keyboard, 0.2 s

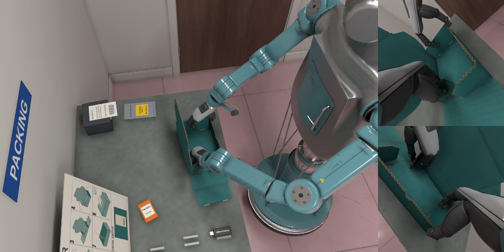R 36 1153 774, 7 98 20, -93 14 -35, 65, tips 15 7 125, 22 87 125, 6 88 126. L 8 1184 591, -20 98 -9, 50 2 -87, 0, tips 16 -42 122, 18 -54 125, 4 -52 123. Base. Camera 1211, -2 84 55, 100 2 0

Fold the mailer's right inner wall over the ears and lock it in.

R> a1 f1 w4 i1 e5 l2 x2
